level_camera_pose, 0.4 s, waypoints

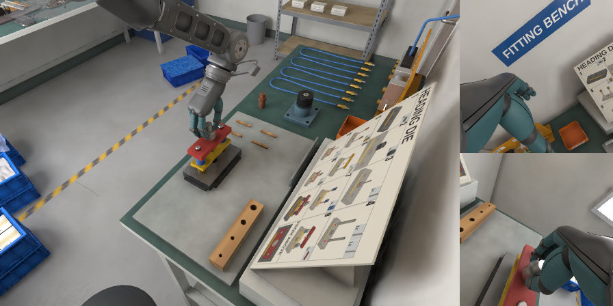R -69 498 542, 0 100 -1, -66 -1 -75, 25, tips 16 27 124, 24 66 126, 7 68 125, -10 40 63. L 320 161 683, 0 100 0, -83 0 56, 96, tips 15 12 123, 21 -106 124, 4 -106 125, -13 -107 122. Camera 658, -2 74 67, 100 3 0
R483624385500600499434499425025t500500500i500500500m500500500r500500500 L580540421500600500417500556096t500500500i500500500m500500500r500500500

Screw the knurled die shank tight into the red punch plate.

R483624386499600499400499497010t503529490i498485495m499484494r500500496
